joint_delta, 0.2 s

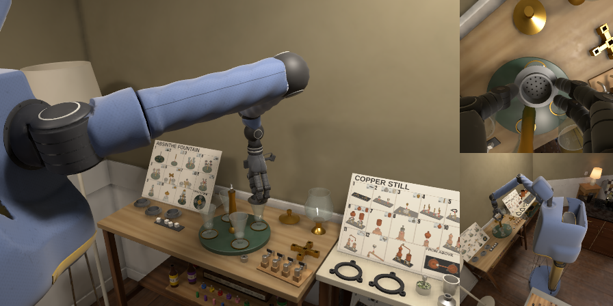R joints 102 45 -125 90 -65 7 -85, 815 -417 175, 0 -2 -100, -78 -63 1, 56, tips 0 -39 176, 15 39 178, -15 40 178. Torso joints 904. Base. Camera -539 -864 891, 87 36 -35, 36 -93 -6

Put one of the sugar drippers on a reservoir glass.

R514501506507485508501510t500494500i500505500m500505500 B500500500
